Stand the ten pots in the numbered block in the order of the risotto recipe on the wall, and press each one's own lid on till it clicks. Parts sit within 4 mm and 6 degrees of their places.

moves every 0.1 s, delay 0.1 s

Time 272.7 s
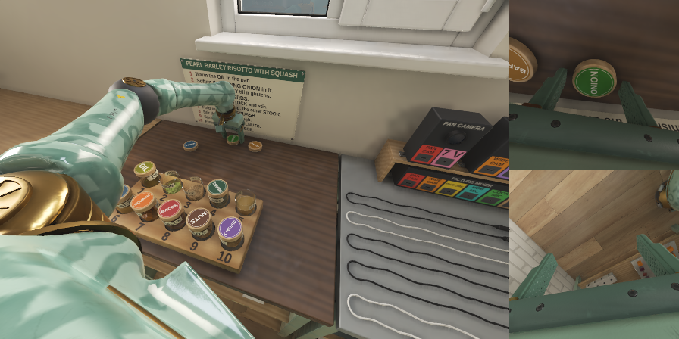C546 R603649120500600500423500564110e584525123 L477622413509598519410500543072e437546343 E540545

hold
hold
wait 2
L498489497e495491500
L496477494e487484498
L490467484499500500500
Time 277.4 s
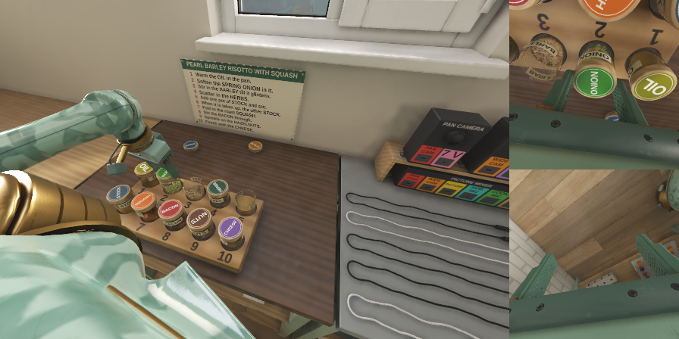C546 R603650120500600500423500564110e584525123 L436600343509598518410500544054e377554287 E540545

hold
L500500500
L500503500
L500506500
L500505500
L499503500500500500514
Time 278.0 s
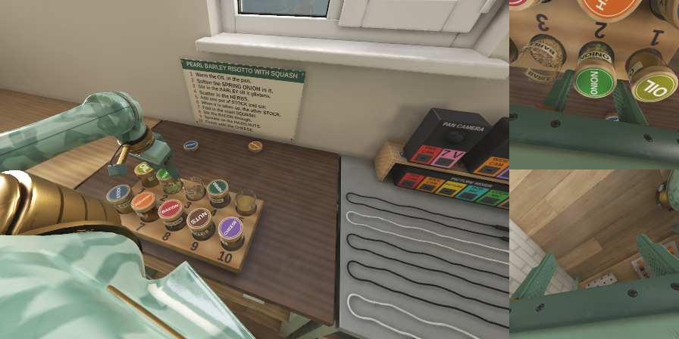C546 R603650120500600500423500564110e584525123 L436601344509598518410500543054e377555287 E540545

Le501503500
hold
hold
L500498500
L500490503
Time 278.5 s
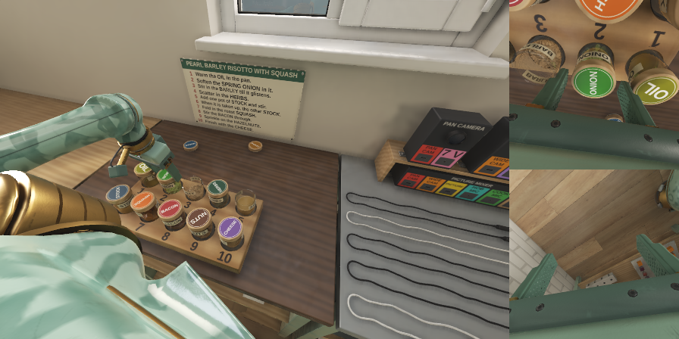C546 R603649120500600500423500564110e584525123 L436601343509598518410500543068e377555286 E540545

L500483508499501500500
L499484522498503501500e506493522
L498489537497505502500
L498499547496506503500
L498508551496507503504
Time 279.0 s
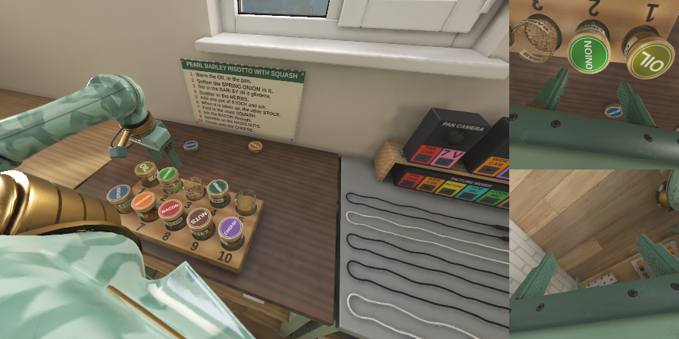C546 R603650120500600500423500564110e584525124 L436596353508598515412500547068e379552295 E540545

L498512552496507503500
L497513553496507503500
L497514553497507503500
L496515553497507504500
L496515551497506504500
